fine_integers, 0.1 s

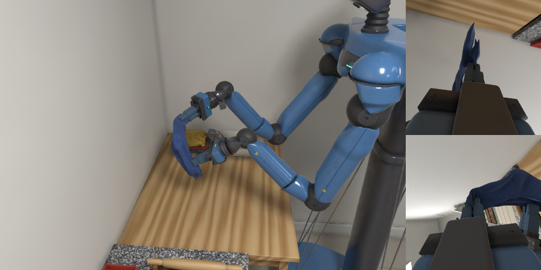R 658 44 418, 65 72 -24, -12 -22 -97, 7. L 613 79 256, 86 -5 -51, 4 100 -5, 3. Base. Camera 422 1095 937, 13 -87 -48, -99 -13 -5
65797,4389,41785,-17445,6227,-5585,741,61280,7861,25576,89,21022,-709,280,0,0,0

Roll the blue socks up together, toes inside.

65820,4390,41833,-17421,6235,-5583,513,61309,7858,24628,89,21038,-706,555,-3,22,4
